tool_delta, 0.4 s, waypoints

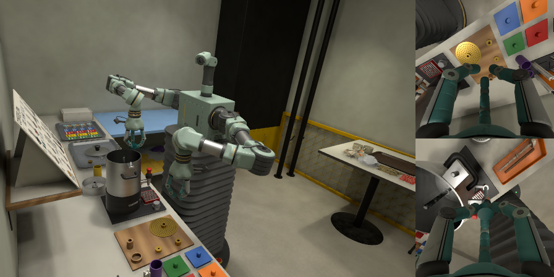R -309 525 1184, 1 100 0, 58 0 82, 22, tips 0 -18 146, 17 11 146, -17 10 146. L -44 571 861, 0 100 1, 61 1 -79, 19, tips 0 18 146, 16 -9 147, -15 -9 146. Base. Camera 1573, 4 35 94, 99 -12 0

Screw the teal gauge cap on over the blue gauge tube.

R500500502500500500485t501514493i481488489m517491491 L501524661499499495501t500500500i500500500m499500500 B500500500
